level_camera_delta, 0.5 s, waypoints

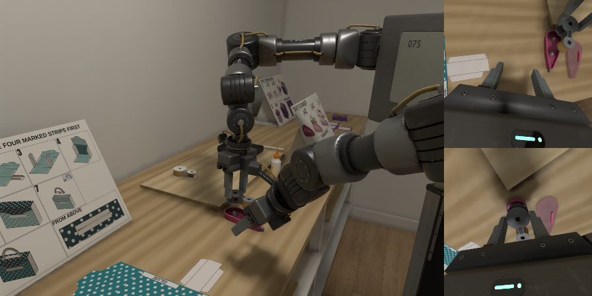R 54 414 907, -1 100 -1, 72 1 69, 47. L 75 414 721, -45 75 49, 73 0 68, 60. Base. Camera 491, 1 30 95, 100 -4 0

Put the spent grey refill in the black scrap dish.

R512499705501493500490 L500500501500500500500 B500500500
